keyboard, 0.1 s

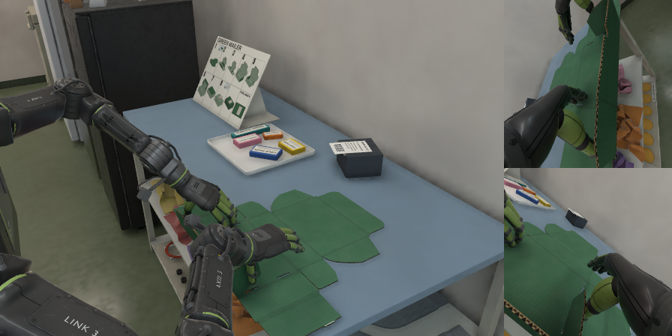R 18 626 729, 19 94 29, 71 -34 62, 96, tips 14 -10 124, 21 102 125, 4 101 125, -13 102 122, -28 101 104. L -133 663 921, 11 97 21, -92 2 38, 96, tips 16 13 122, 20 -104 124, 4 -107 125, -13 -107 122, -28 -104 102. Base. Camera 1437, -2 48 88, 100 3 0

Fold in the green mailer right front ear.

R> a5 f4 w8 k3 e1 j2 thumb 1 -2 -1 index 0 1 -1 middle 0 1 0 ring 0 1 0 little 0 1 -1 L> x8 index 1 -1 -1
